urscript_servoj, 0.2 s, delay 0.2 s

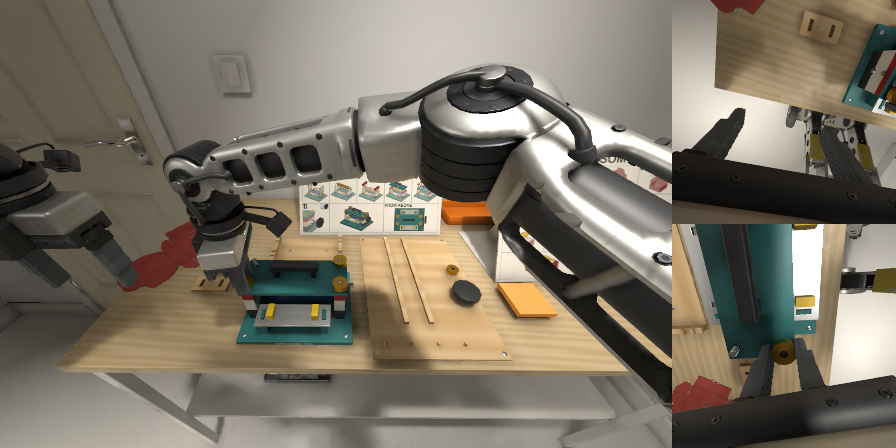R joints 108 -18 -107 68 -65 76 160, 383 163 112, 0 1 -100, -99 -17 0, 25. L joints 105 81 -85 123 103 -105 44, 328 335 191, 0 0 -100, 1 -100 0, 87. Torso joints 353. Base. Head 0 37. Camera 127 0 435, 80 0 -61, 0 -100 0
servoj([1.8788, -0.3107, -1.8712, 1.1832, -1.1391, 1.3295, 2.8005]) # right
rq_move(197) # right
servoj([1.8318, 1.4111, -1.4852, 2.1442, 1.7937, -1.8314, 0.7703]) # left
rq_move(54) # left
set_torso([0.353])
set_base([0.000, 0.000, 0.0000])
set_head([-0.0011, 0.6505])

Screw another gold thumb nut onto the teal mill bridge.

rq_move(171) # right
set_base([0.000, 0.000, -0.0002])
set_head([-0.0037, 0.6507])
